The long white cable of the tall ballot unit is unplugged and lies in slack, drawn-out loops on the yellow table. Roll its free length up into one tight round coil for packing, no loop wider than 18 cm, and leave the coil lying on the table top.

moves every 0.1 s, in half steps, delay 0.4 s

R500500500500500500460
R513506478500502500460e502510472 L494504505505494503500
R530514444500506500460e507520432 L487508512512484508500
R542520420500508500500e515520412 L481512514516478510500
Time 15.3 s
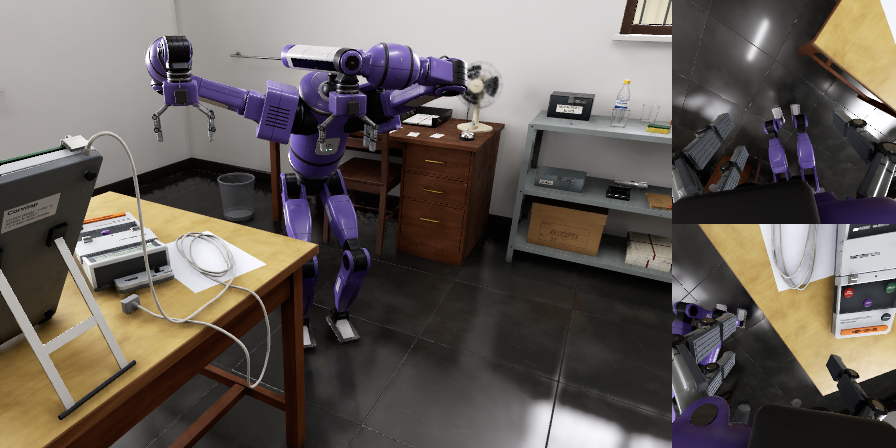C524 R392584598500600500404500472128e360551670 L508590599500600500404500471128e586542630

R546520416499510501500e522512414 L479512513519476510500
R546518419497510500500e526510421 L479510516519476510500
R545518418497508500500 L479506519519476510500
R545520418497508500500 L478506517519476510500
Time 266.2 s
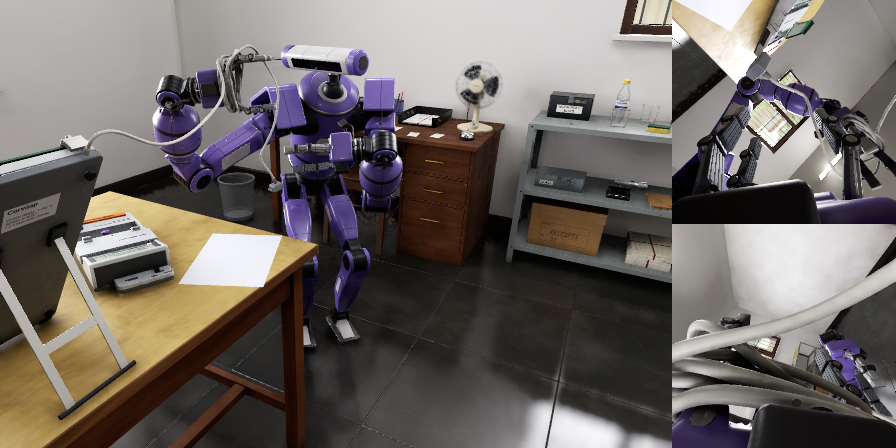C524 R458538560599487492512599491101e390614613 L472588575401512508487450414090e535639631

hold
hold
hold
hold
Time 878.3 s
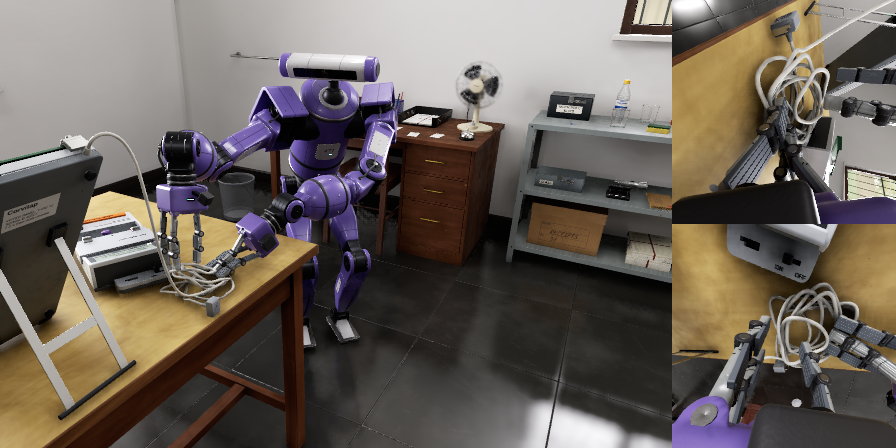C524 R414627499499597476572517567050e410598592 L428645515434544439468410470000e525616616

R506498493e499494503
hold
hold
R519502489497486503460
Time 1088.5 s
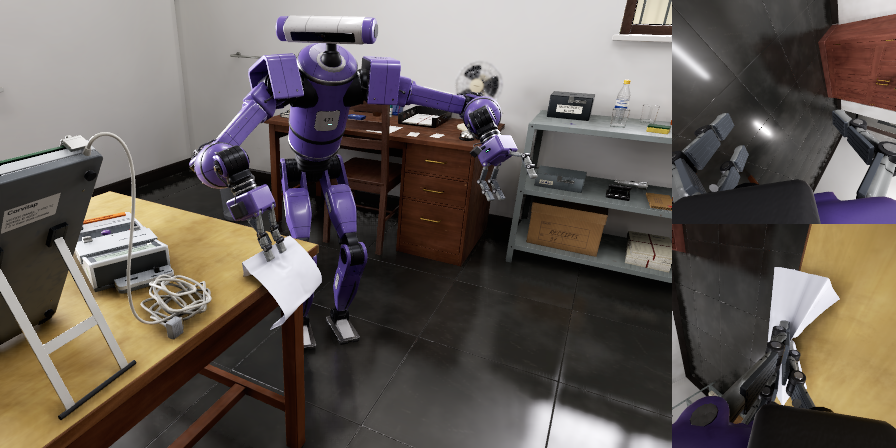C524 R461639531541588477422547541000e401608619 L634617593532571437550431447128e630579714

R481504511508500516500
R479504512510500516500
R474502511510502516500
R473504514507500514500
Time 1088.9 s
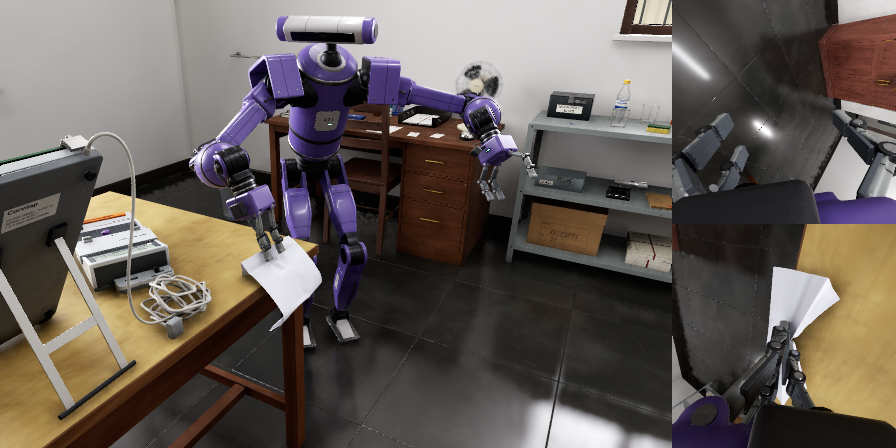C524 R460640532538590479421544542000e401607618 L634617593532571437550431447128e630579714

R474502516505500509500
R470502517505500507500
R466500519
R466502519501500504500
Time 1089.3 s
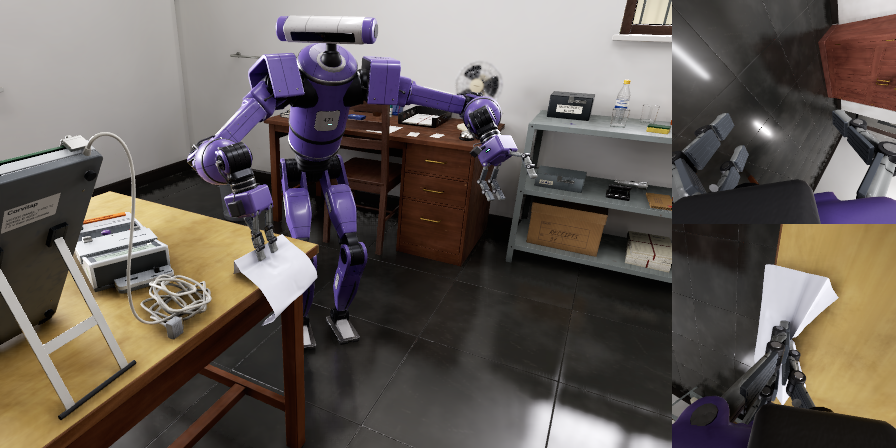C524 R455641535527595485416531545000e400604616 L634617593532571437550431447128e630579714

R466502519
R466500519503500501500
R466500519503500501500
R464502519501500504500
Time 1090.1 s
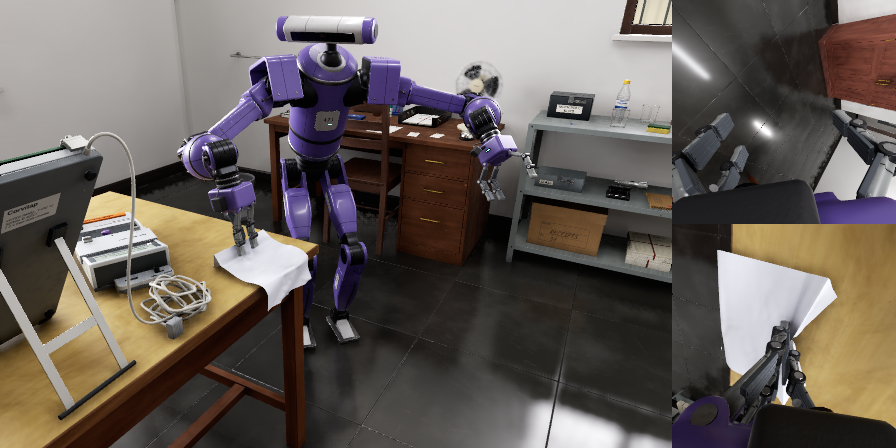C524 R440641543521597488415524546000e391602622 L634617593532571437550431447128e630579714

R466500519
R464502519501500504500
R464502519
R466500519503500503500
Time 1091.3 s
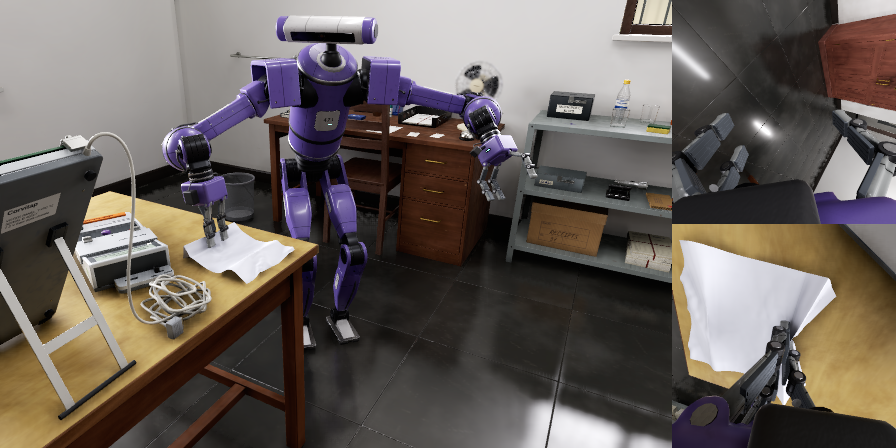C524 R417642555516598491414518547000e377597636 L634617593532571437550431447128e630579714

R476502517503514503500
R476504515503514503500
R476502515501514504500
R476502517501512504500
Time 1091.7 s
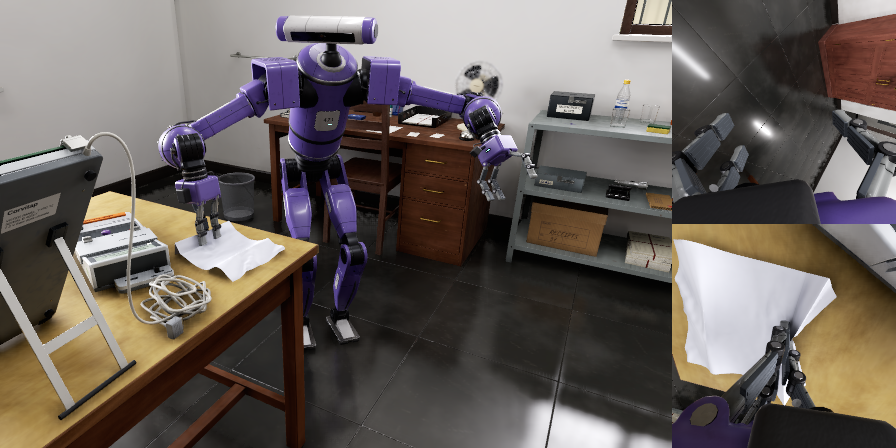C524 R411642559512599492417515554000e373596640 L634617593532571437550431447128e630579714

R476502517503512503500
R476502515503514503500
R476504515503514503500
R476504517503514503500
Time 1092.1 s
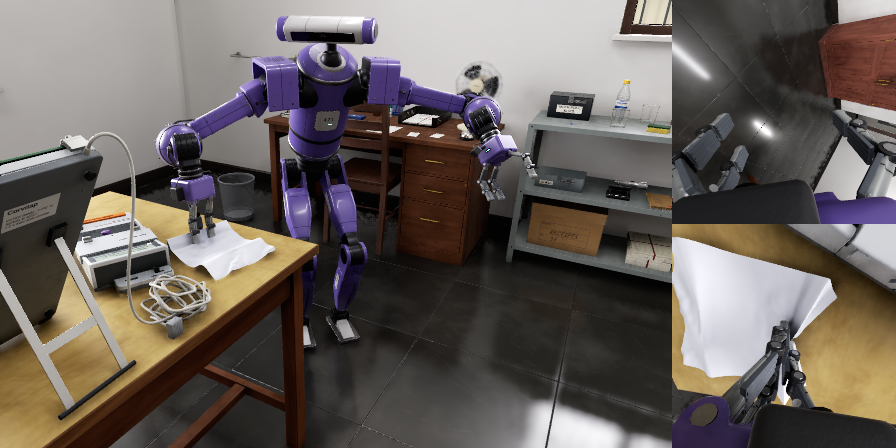C524 R406642562509599492423512563000e371596644 L634617593532571437550431447128e630579714

R476502517503514503500
R478502515501512504500
R486502509501508502500
hold
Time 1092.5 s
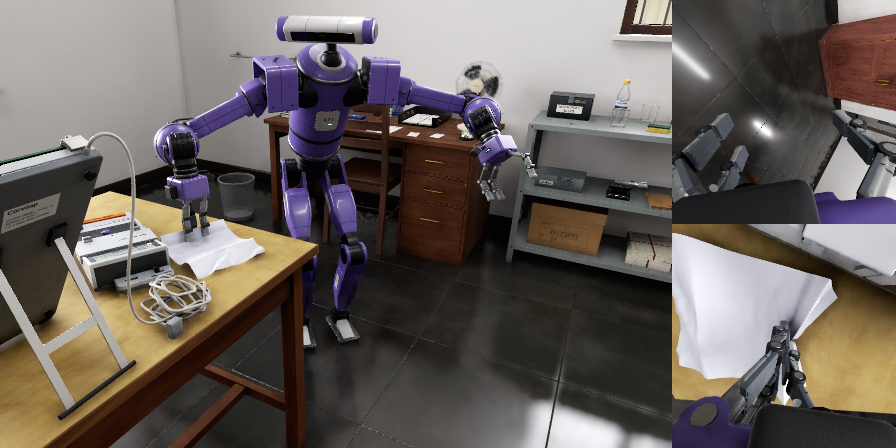C524 R401643566506600494430509571000e369595648 L634617593532571437550431447128e630579714

hold
hold
hold
R502504499503500503500
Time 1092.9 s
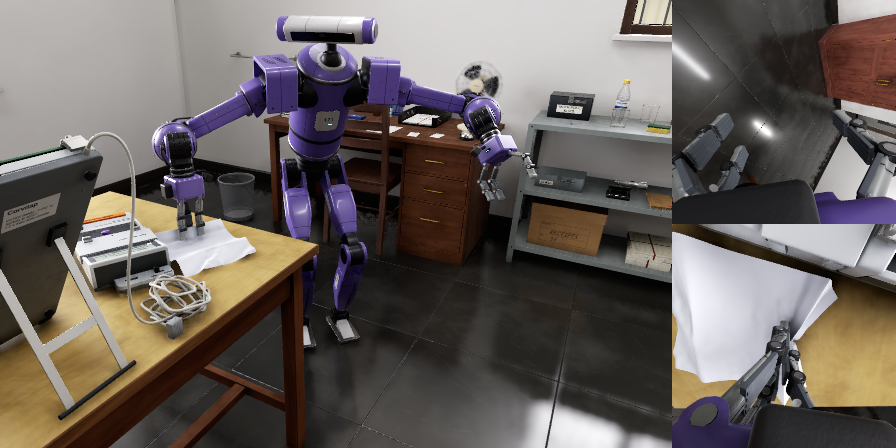C524 R397643568504600494435507576000e368595651 L634617593532571437550431447128e630579714

R503510497507500506500
R502512495507500506500
R502510495506500504500
R501510497505500502500
R502510499503500501522
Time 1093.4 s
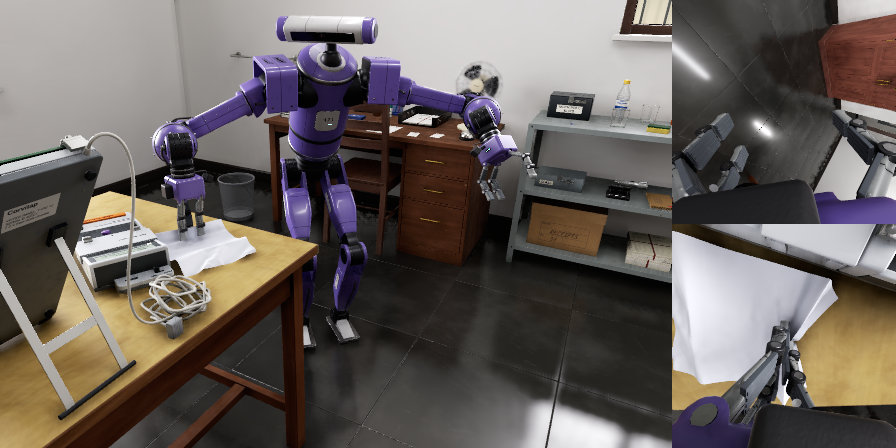C524 R397644568503600496435505576000e368595650 L634617593532571437550431447128e630579714

R500506500
R500500500500500500540
R501498497500500500540
R503498497498500501540
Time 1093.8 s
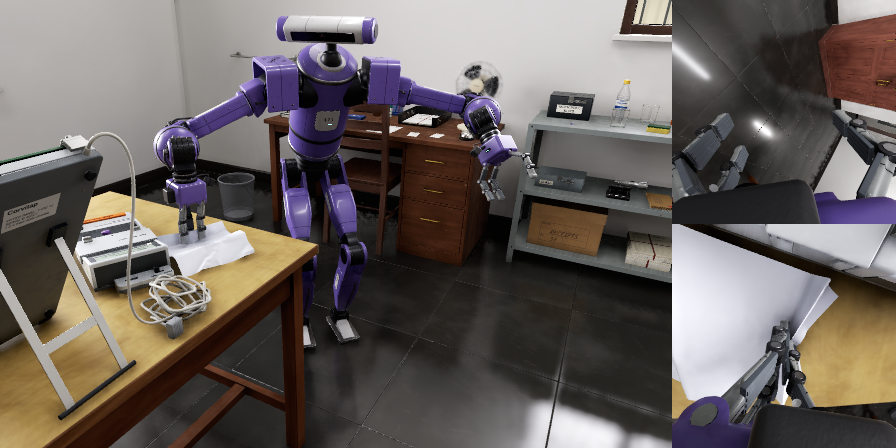C524 R398646567500600500435500576000e370594646 L634617593532571437550431447128e630579714

R503500497
R503500497500500500525
R502500495
R502502495
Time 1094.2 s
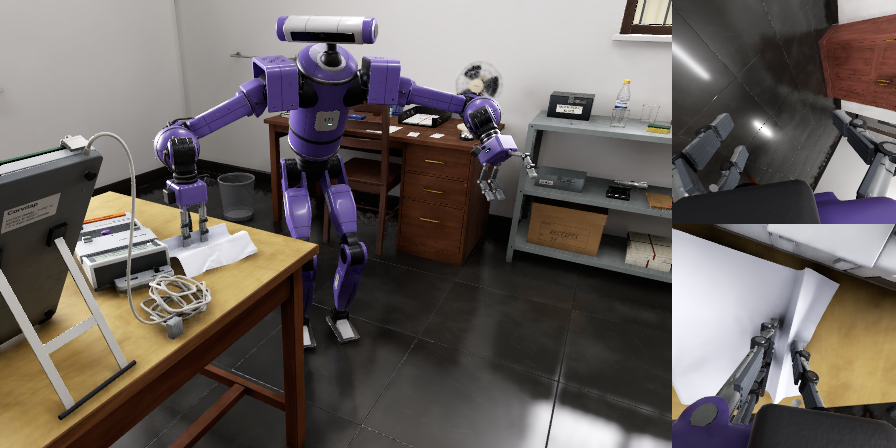C524 R398646567500600500435500576035e370594646 L634617593532571437550431447128e630579714

R503502497
hold
R502500499
hold
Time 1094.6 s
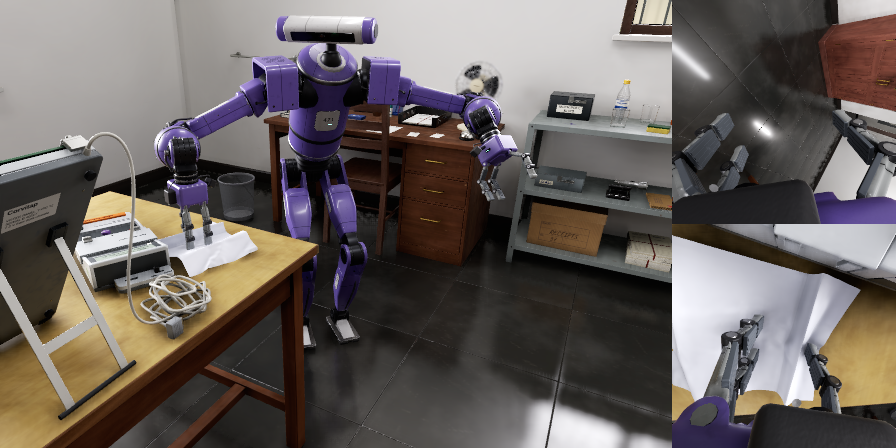C524 R399646566499600500435500576069e370595645 L634617593532571437550431447128e630579714

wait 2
R500490500
R500480500
R499476498
R499474498499500498500e490474497
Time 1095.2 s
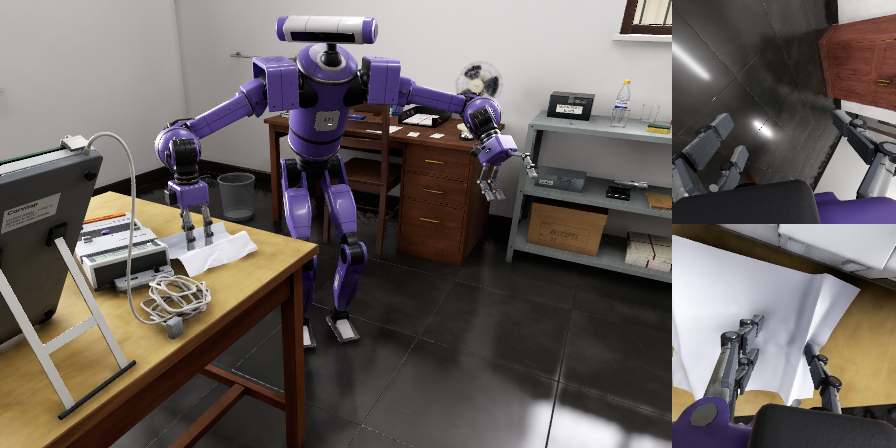C524 R399646566499600500435500576069e371595645 L634617593532571437550431447128e630579714

R505464490493500494500e485464501
R508452482488500491500
R511448479488500490500
R511446477487500488500
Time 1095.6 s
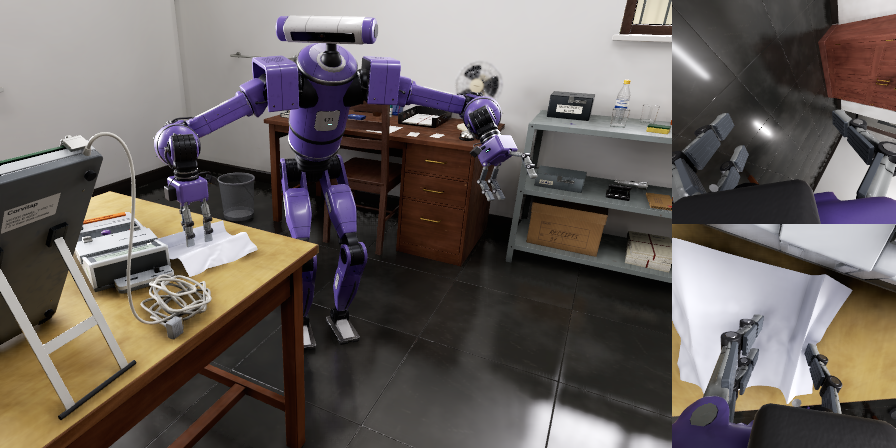C524 R399643566499600499435500576069e370593644 L634617593532571437550431447128e630579714

R511446477485500488500
R511448477485498488500
R511448477487498488500
R511450479487500488500
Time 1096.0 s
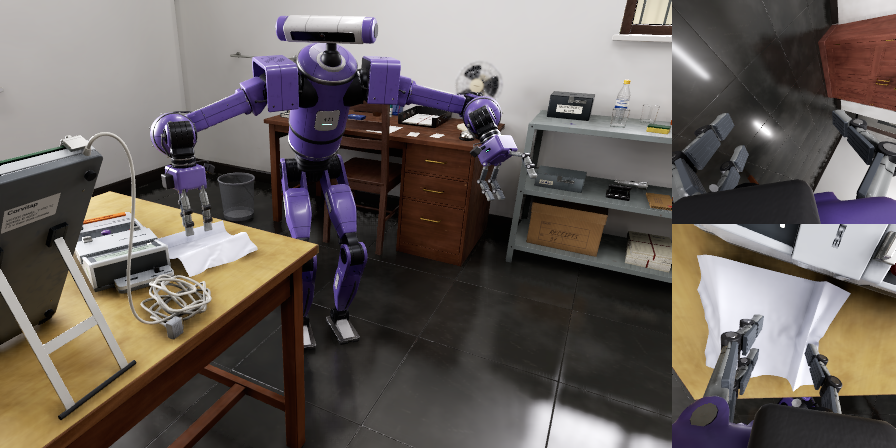C524 R401633563505600493436509576069e368588644 L634617593532571437550431447128e629579714

R506470487
hold
R500500500
hold
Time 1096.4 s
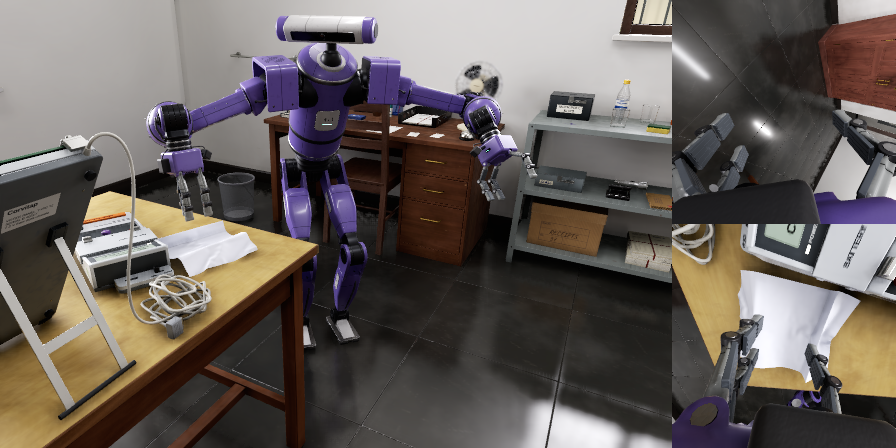C524 R403621558515597482436523574069e368587644 L634617593532571437550431447128e629579714

R501502497500500500460
R512512487503500501460
R523520475506500504460
R528524466507500506500
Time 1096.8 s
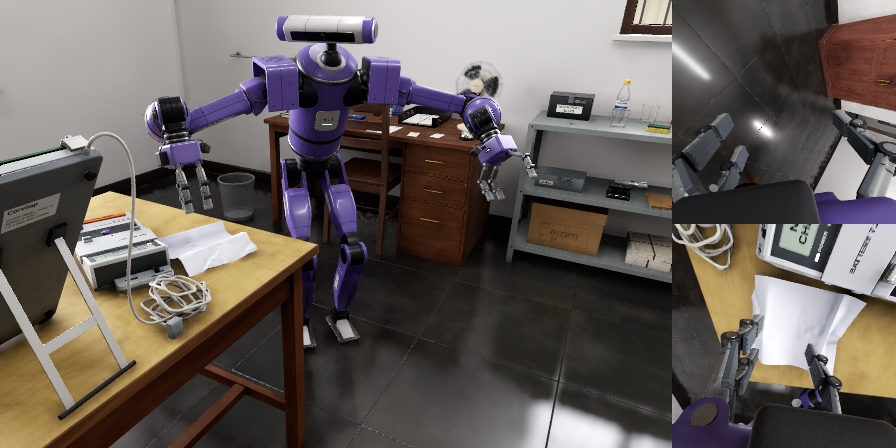C524 R404618556518596479437527573069e368587644 L634617593532571437550431447128e629579714

R529524468505500507500
R530524470505500507460
R527524469507500506460
R529524468506500504470
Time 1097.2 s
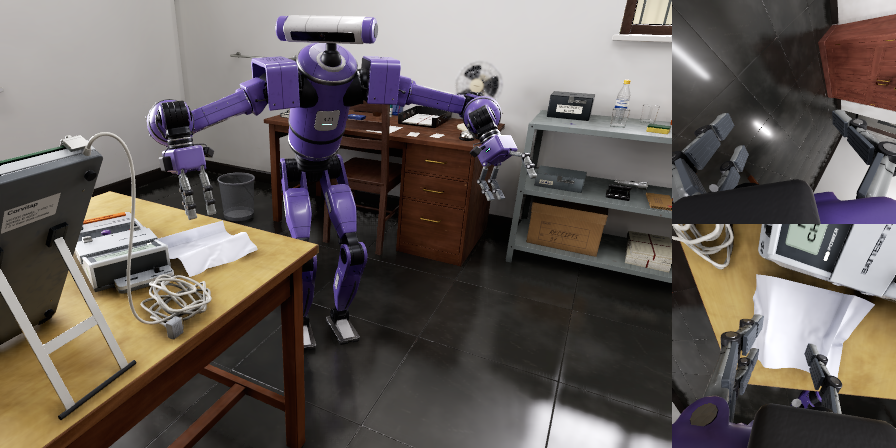C524 R407621552515597482437524574066e370586640 L634617593532571437550431447128e629579714

R529526468506500504500
R530526470507500506500
R528524471505500507500
R518530480504502505500
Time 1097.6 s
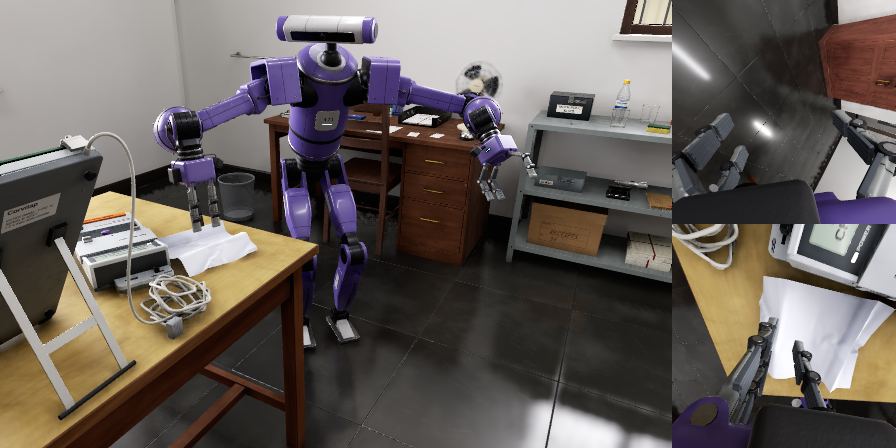C524 R414626545510599487436516575029e376586630 L634617593532571438550431447128e629579714

R509536488506502504500
R506538493507500506500
R506536493507500506500
R506536493507500506500
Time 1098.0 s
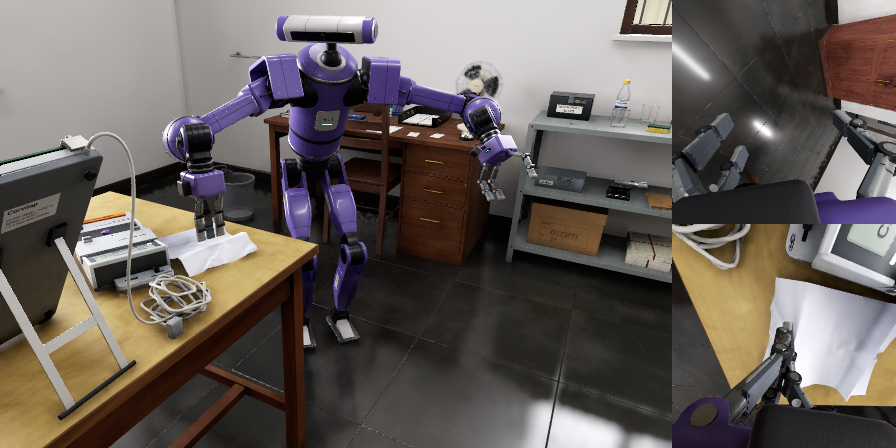C524 R420632539506599492435510575000e384588621 L634617593532571438550431447128e629579714

R506534493507500506500
R505522496
hold
hold
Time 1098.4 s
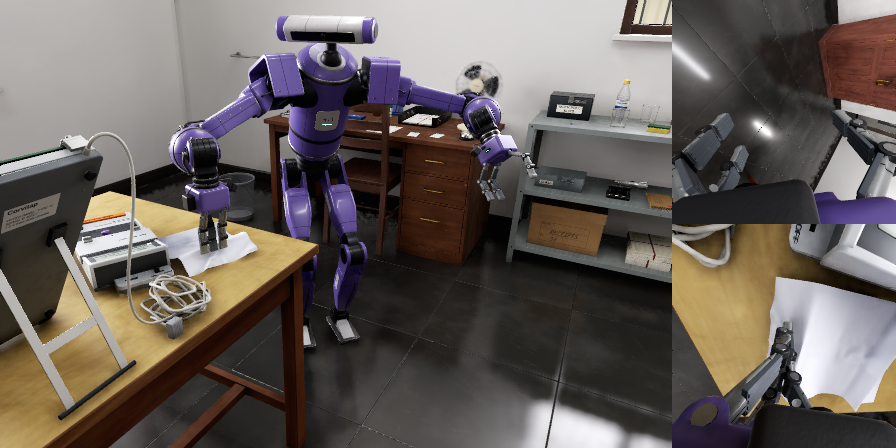C524 R421640537502600498435503576000e390591617 L634617593532571437550431447128e629579714

hold
hold
hold
R500504500
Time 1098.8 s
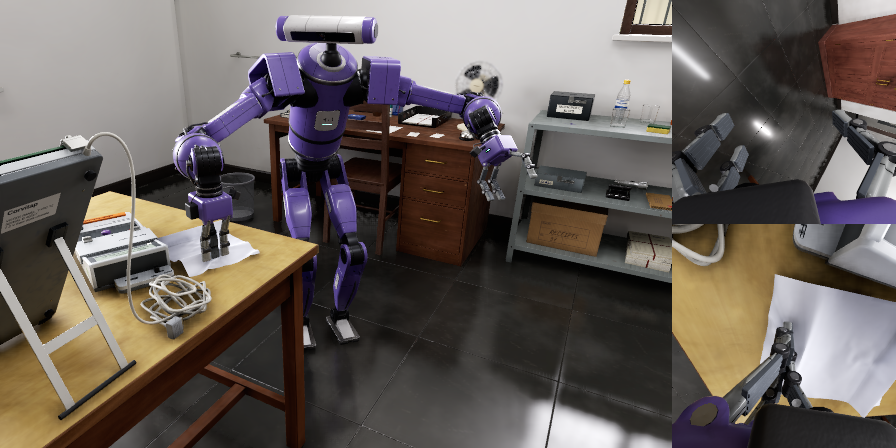C524 R422644537500600500435500576000e393592615 L634617593532571437550431447128e629579714

R500510500
R499512498
R501510497
hold
hold
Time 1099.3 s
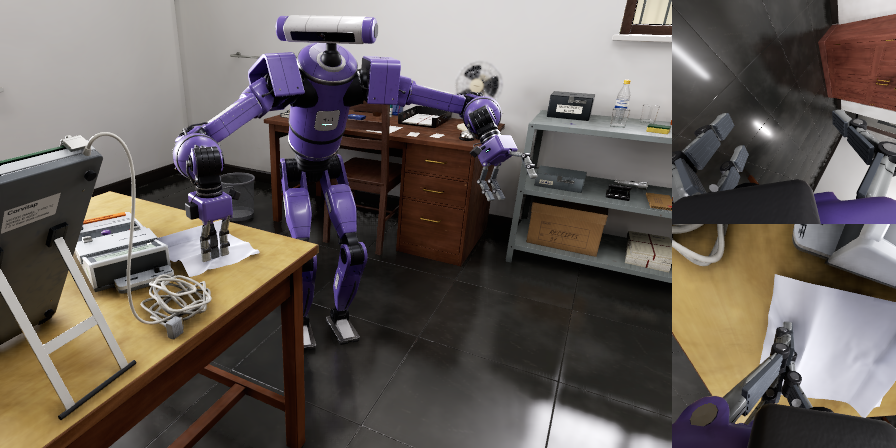C524 R422644537500600500435500576000e393592615 L634617593532571437550431447128e629579714

hold
hold
R498502501
R500504500
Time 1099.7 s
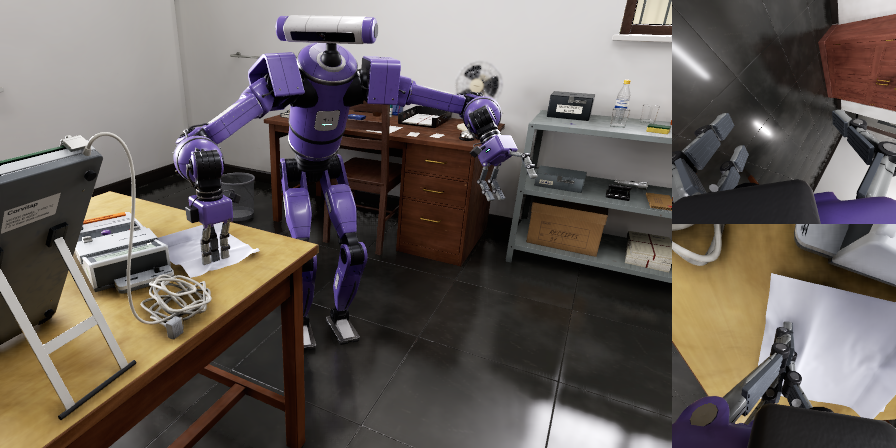C524 R422646536500600500435500576000e393593615 L634617593532571437550431447128e629579714

R500504500
hold
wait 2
R500502500
hold
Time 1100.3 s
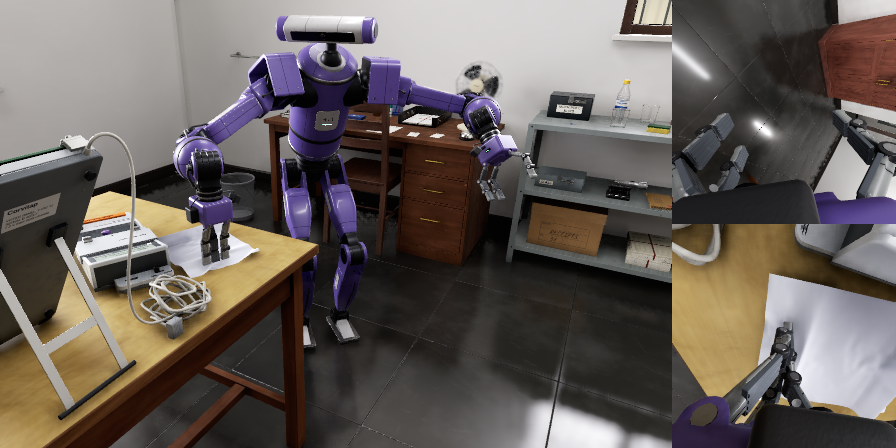C524 R422647536500600500435500576000e393593615 L634617593532571437550431447128e629579714

R500502500
hold
hold
hold
R500502500
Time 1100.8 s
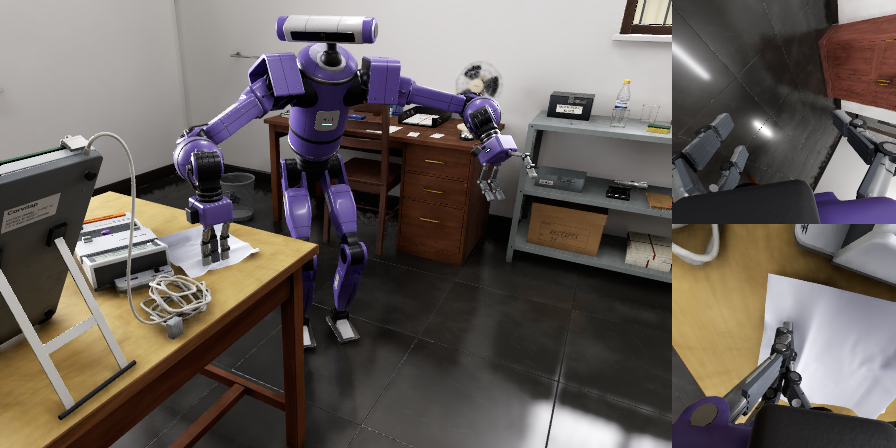C524 R422647536500600500435500576000e393593615 L634617593532571437550431447128e630579714

R500504500
R500504500
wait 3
R500502500
R500504500
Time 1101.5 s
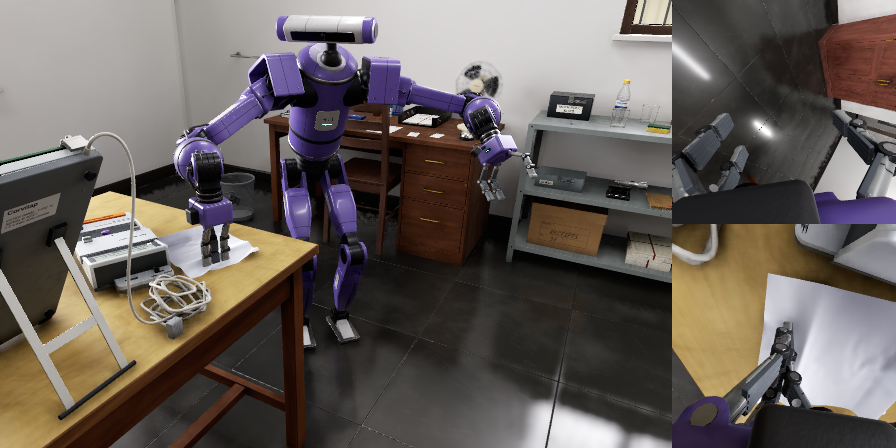C524 R422648536500600500435500576000e393594615 L634617593532571437550431447128e630579714

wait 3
R504502492
R507502485
R510502481500498500500
R510502481
R510502481
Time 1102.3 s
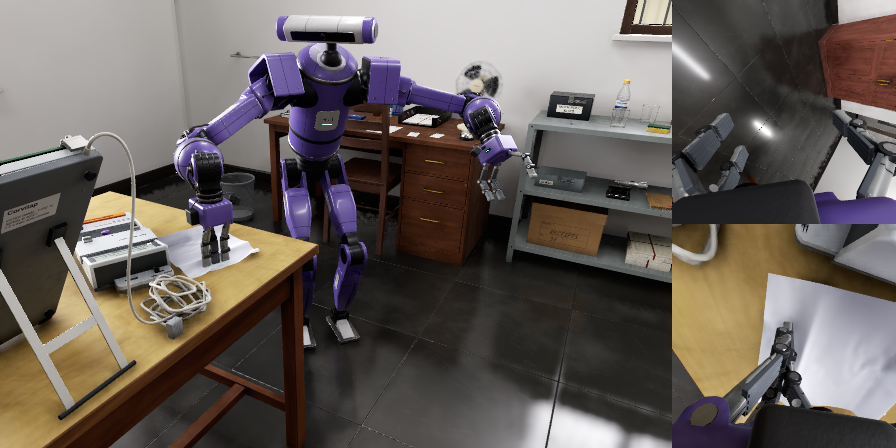C524 R422648536500600500435500576000e394594615 L634617593532571437550431447128e630579714

R508502482
R508502480
R508502480
R510502481
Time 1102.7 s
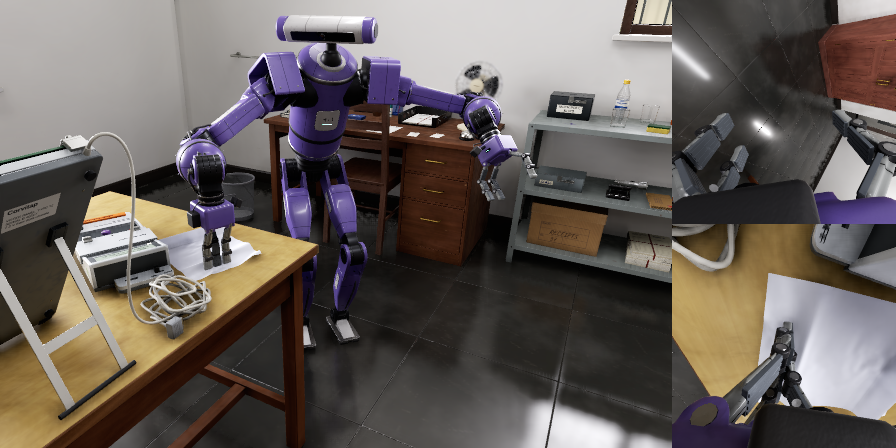C524 R424648533500600500435500576000e397593612 L634617593532571437550431447128e629579714

R510502481498498501500
R508502482
R508502482
R508504480
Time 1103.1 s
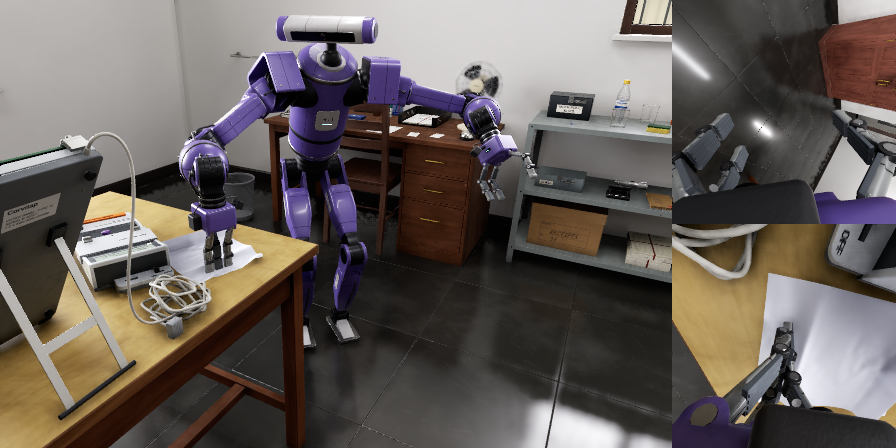C524 R426648528500600500435500576000e401593609 L634617593532571437550431447128e629579714

R508500482
R505488490
R502472495
R500462500
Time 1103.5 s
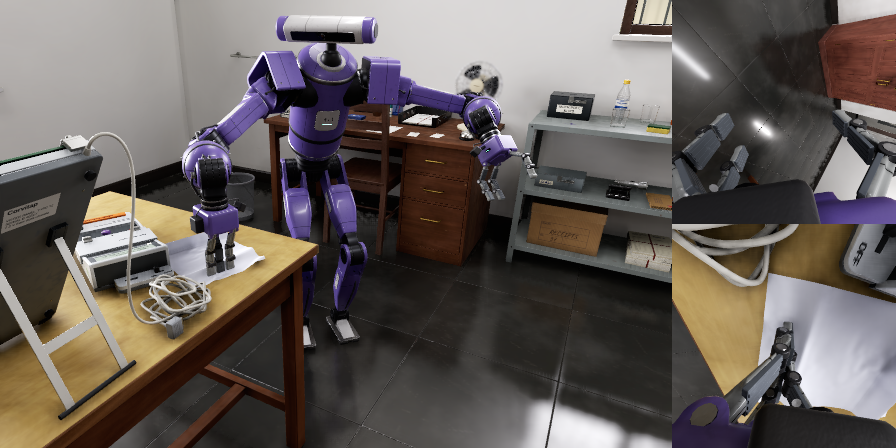C524 R428648524500600500434500575000e406592606 L634617593532571437550431447128e629579714

R499462503500500500540
R491464516497500499540
R484466527494500496540
R477466536494500496540
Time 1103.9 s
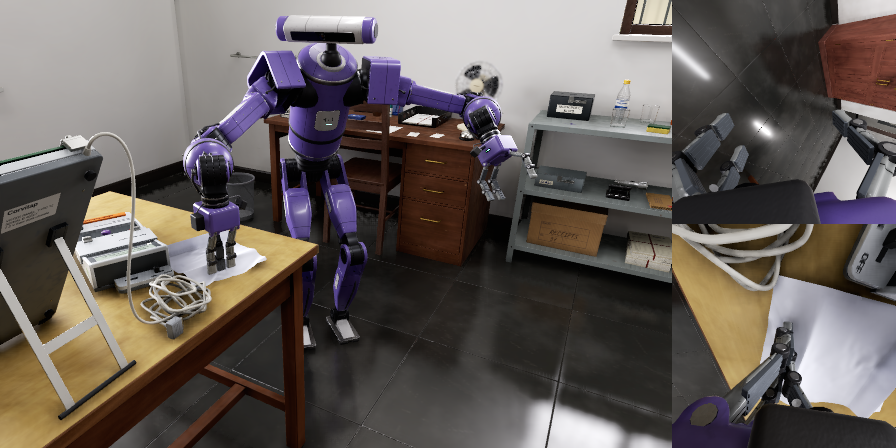C524 R429644522500600499434500575000e408590604 L634617593532571437550431447128e629579714

R478466538496500495540
R479466535496502495540e448488534
R481466535495502493534
R479466535495500493500
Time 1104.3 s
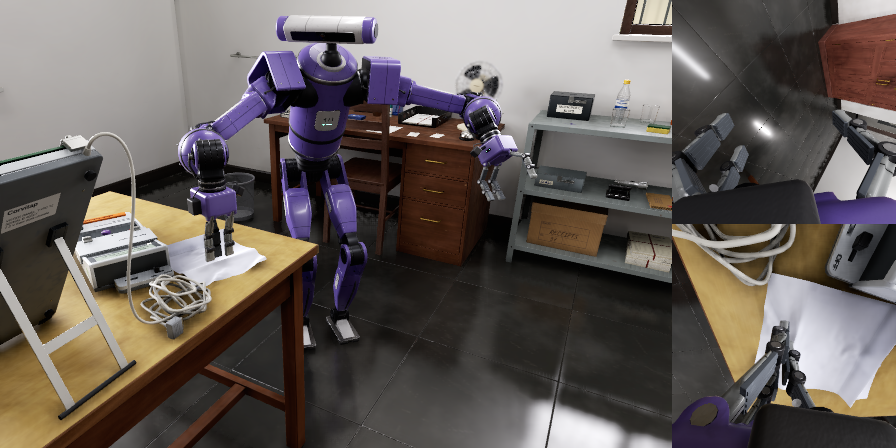C524 R427636526501600496434504575007e402589607 L634617593532571437550431447128e629579714

R477466536496500495500
R479466535494500496500
R481466537494500496500
R479466535496502495500
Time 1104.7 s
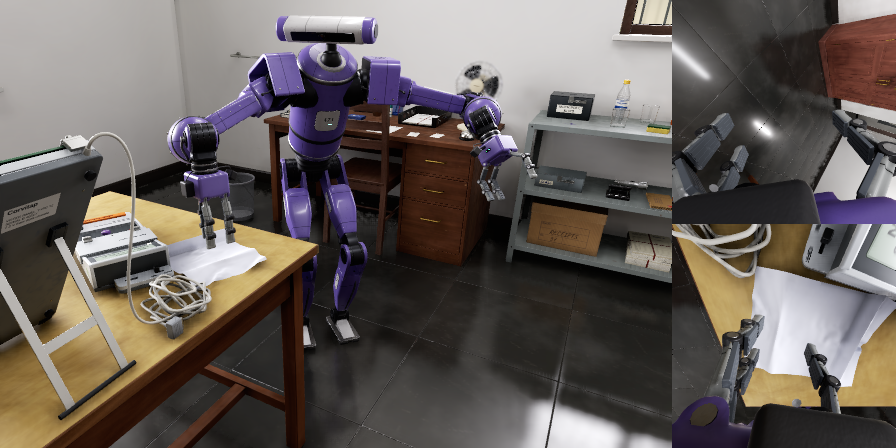C524 R422629534505600492435509575069e390587615 L634617593532571437550431447128e630579714

R480468533496502495500
R489482521
hold
hold
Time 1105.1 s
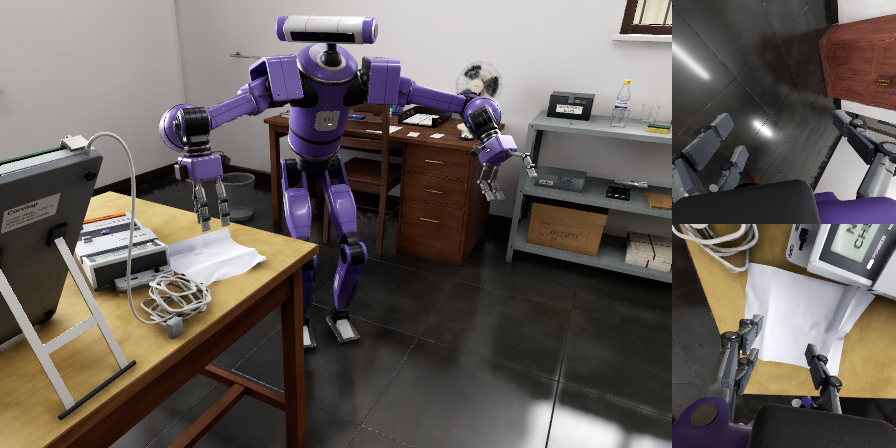C524 R418621542508599487435515575070e381585623 L634617593532571437550431447128e630579714

hold
hold
R498498501 L500504500
Re499502498 L500510500e503500501
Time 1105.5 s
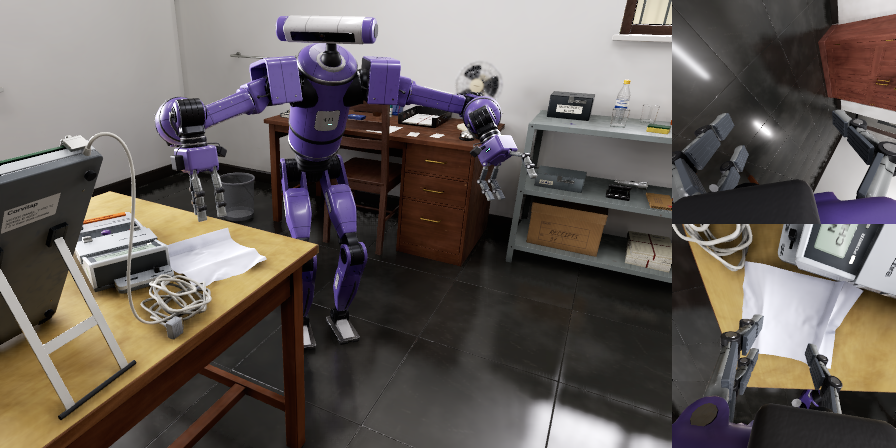C524 R415617546510598485436518575070e376583628 L634617593532571437550431447128e630579714

Re499506496 L500518500e503504501
Re498510494 L498522501e503512501
R500496500e498512494 L500526500e503520501
Re499516492 L500532500e503524501
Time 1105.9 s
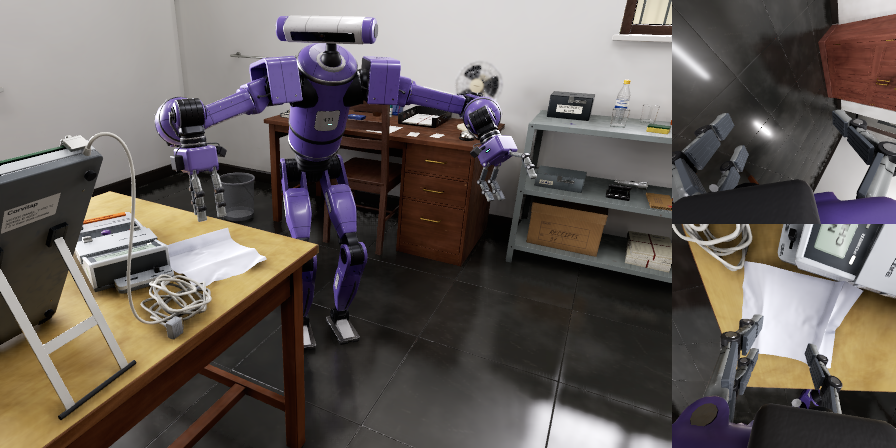C524 R415617546510598486436517575070e376583628 L634618593532571437550431447128e629579714

Re499516492 L500534500e502526499
Re499518492 L500538500e502530499
Re499518492 L500540500e502532499
Re499518492 L500540500e502534499
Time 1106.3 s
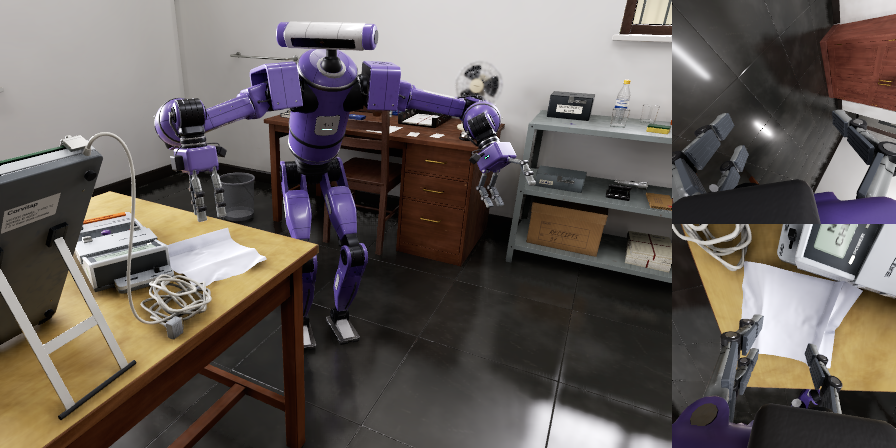C524 R415617546510598486436517575070e376585627 L634623593532571438550431447128e630582714

Re498518490 L502540499e502534499
Re500520489 L500542500e504534499
Re500520489 L500540500e504534499
R500500500e500520489 L500534500e504534499
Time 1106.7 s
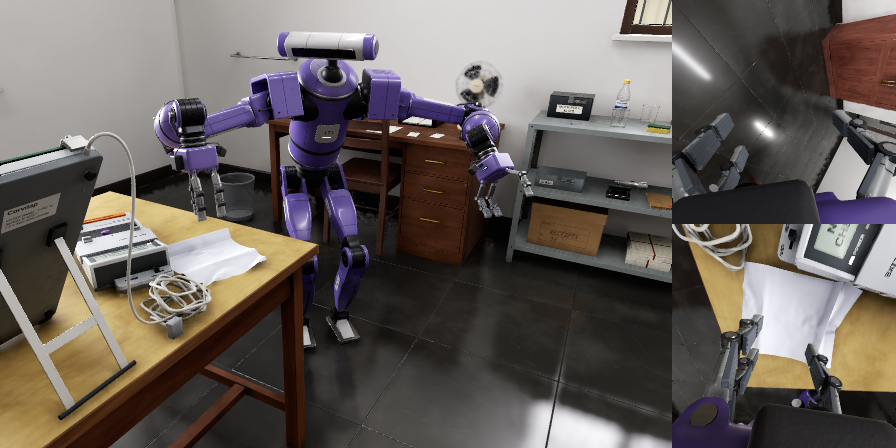C524 R415617546510598485436517575070e376589625 L634632593532571437550431447128e630588714

Re501518491 L500530500e502530499
Re502514493 L500526500e502526499
R499500498e500510494 L500522500e502522499
R500504500e501510496 L500518500e502518499
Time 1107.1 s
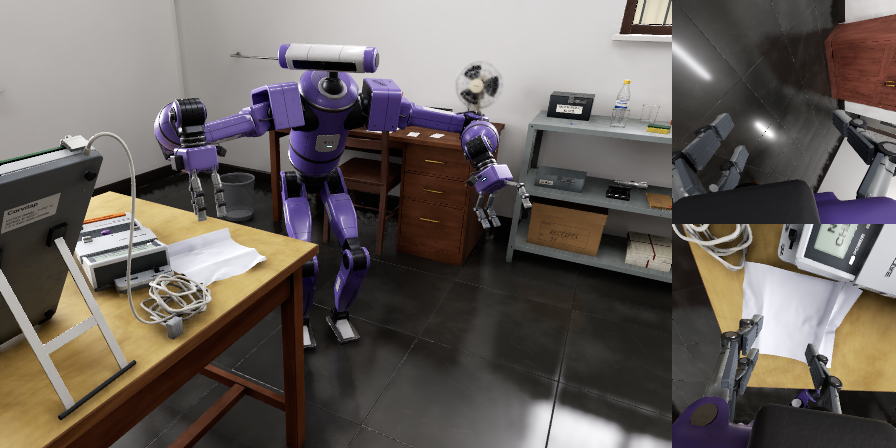C524 R415617546510598485436517575070e376593623 L634641593532571438550431447128e631596714

Re501506497 L499508498e501510497
hold
R500502500
hold
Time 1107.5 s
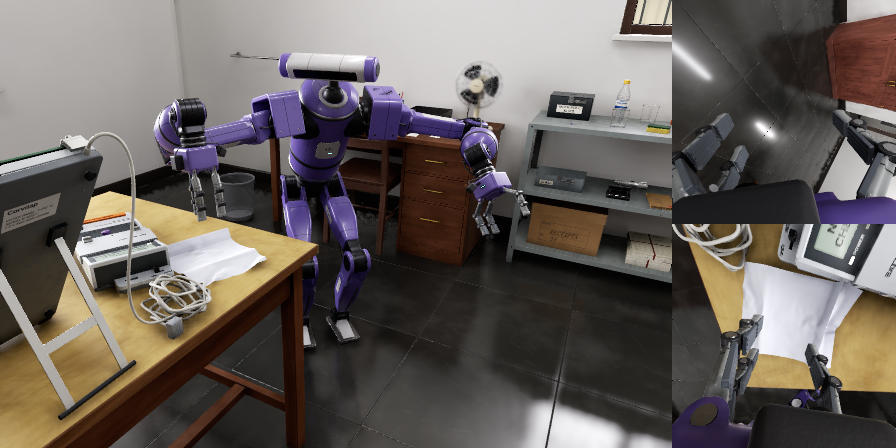C524 R415617546510598485436517575070e376596621 L634647593532571437550431447128e632602714

hold
R502504476499514498540e504484492
R504504452497526499540e509468484
R502504442496532499540e515468477
R502504442495534498540e517476477
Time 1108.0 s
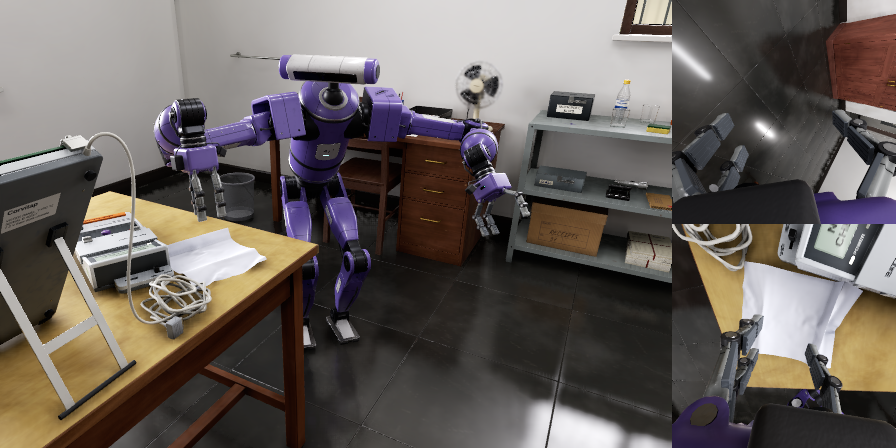C524 R415617546510598486436517575070e376597621 L634647593532571437550431447128e632603714

R503504444495534498540e523490470
R503506444496532499538
R502506442496532499500
R502504442495532498500
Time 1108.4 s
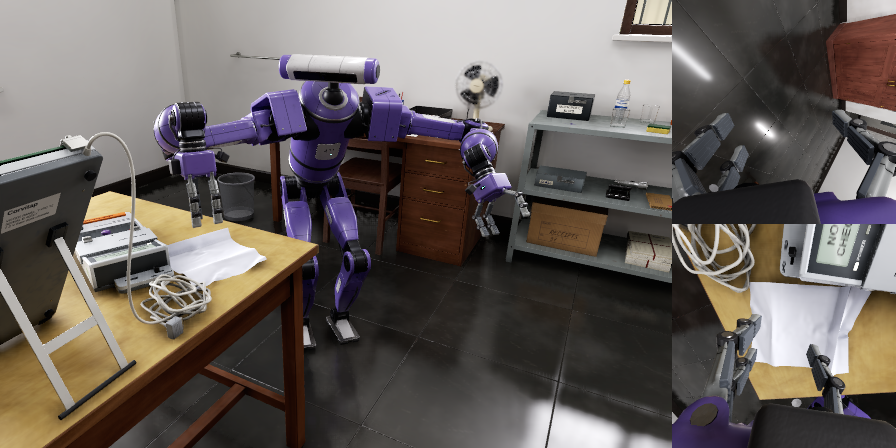C524 R416618536507598483452519585082e378592617 L634647593532571437550431447128e632603714

R505504443493532498500
R505506443494532500500
R505506443496532499500
R503504444496534499500
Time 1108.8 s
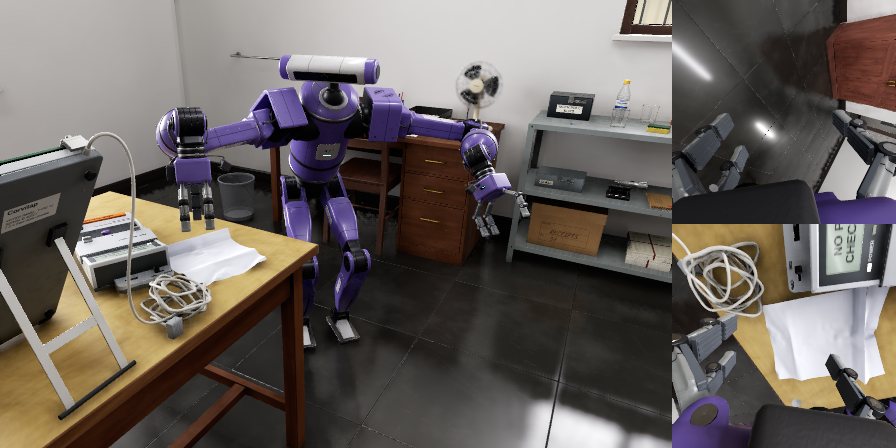C524 R416619524504598479474521594128e385592610 L633647593532571437550431447128e632603714

R503504444494534500500
R505506443494532500500
R504506441496532499500
R504506445496530499500
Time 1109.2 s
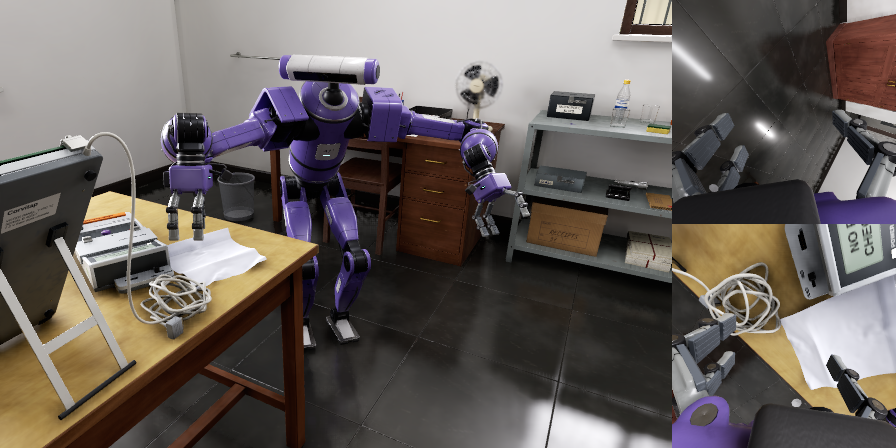C524 R417620511500597476498524597128e395594601 L634647593532571437550431447128e632603714

R501514461498520501500
R498526477501508502500
R496530482502504499500
R495532485502504499500
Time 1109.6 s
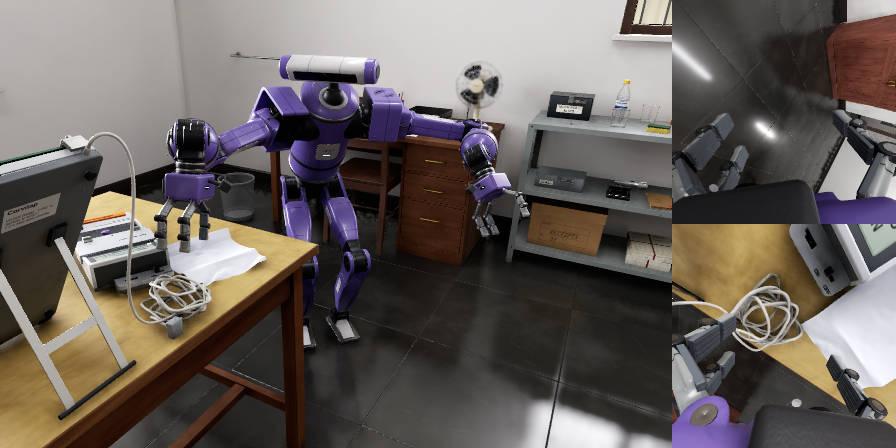C524 R418621499494597475522526594128e407592593 L633647593532571437550431447128e632603714

R495530485502502499500
R495526487504502499500
R499516492
R501506497
